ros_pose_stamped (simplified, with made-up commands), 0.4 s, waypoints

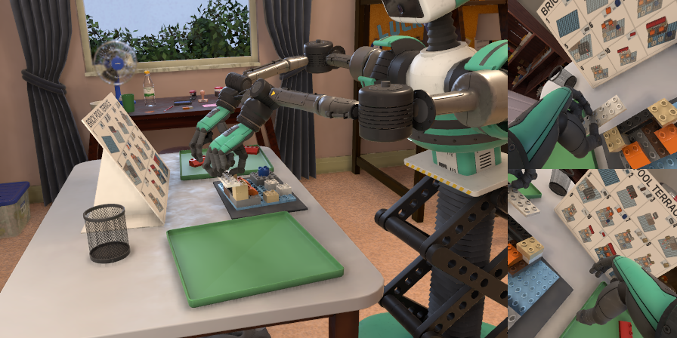R 573 -344 85, -1 2 -100, 98 21 -1, 74, tips 15 2 125, 24 91 125, 7 92 125, -10 41 63, -21 39 57. L 596 -92 94, 1 1 -100, -100 -2 -1, 8, tips 17 -31 106, 18 -63 107, 6 -44 65, -10 -42 58, -22 -41 53. Base. Camera 831 967 459, -26 -92 -30, -96 29 -4
right_pose: {position: {x: 0.5726, y: -0.3436, z: 0.0854}, orientation: {x: -0.627, y: -0.779, z: -0.003, w: 0.010}}
right_gripper: {position: 0.0744}
right_thumb: {thumb_x: 0.0151, thumb_y: 0.0023, thumb_z: 0.1246}
right_index: {index_x: 0.0238, index_y: 0.0915, index_z: 0.1255}
right_middle: {middle_x: 0.0068, middle_y: 0.0919, middle_z: 0.1254}
right_ring: {ring_x: -0.0097, ring_y: 0.0410, ring_z: 0.0632}
right_little: {little_x: -0.0213, little_y: 0.0389, little_z: 0.0571}
left_pose: {position: {x: 0.5955, y: -0.0915, z: 0.0940}, orientation: {x: -0.716, y: 0.698, z: 0.000, w: 0.006}}
left_gripper: {position: 0.0078}
left_thumb: {thumb_x: 0.0174, thumb_y: -0.0307, thumb_z: 0.1065}
left_index: {index_x: 0.0178, index_y: -0.0626, index_z: 0.1073}
left_middle: {middle_x: 0.0060, middle_y: -0.0444, middle_z: 0.0647}
left_ring: {ring_x: -0.0100, ring_y: -0.0421, ring_z: 0.0580}
left_little: {little_x: -0.0215, little_y: -0.0413, little_z: 0.0527}
base: {forward: 0.0000, left: 0.0000, turn_left: 0.000}

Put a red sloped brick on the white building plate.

right_pose: {position: {x: 0.5828, y: -0.4636, z: 0.0726}, orientation: {x: -0.570, y: -0.822, z: 0.000, w: 0.004}}
right_gripper: {position: 0.0752}
right_thumb: {thumb_x: 0.0151, thumb_y: 0.0018, thumb_z: 0.1246}
right_index: {index_x: 0.0237, index_y: 0.0919, index_z: 0.1254}
right_middle: {middle_x: 0.0067, middle_y: 0.0924, middle_z: 0.1254}
right_ring: {ring_x: -0.0097, ring_y: 0.0410, ring_z: 0.0652}
right_little: {little_x: -0.0214, little_y: 0.0389, little_z: 0.0588}
left_pose: {position: {x: 0.5591, y: -0.1519, z: 0.0868}, orientation: {x: -0.702, y: 0.712, z: 0.001, w: 0.005}}
left_gripper: {position: 0.0038}
left_thumb: {thumb_x: 0.0175, thumb_y: -0.0328, thumb_z: 0.1053}
left_index: {index_x: 0.0178, index_y: -0.0596, index_z: 0.1063}
left_middle: {middle_x: 0.0060, middle_y: -0.0444, middle_z: 0.0646}
left_ring: {ring_x: -0.0102, ring_y: -0.0423, ring_z: 0.0576}
left_little: {little_x: -0.0210, little_y: -0.0413, little_z: 0.0527}
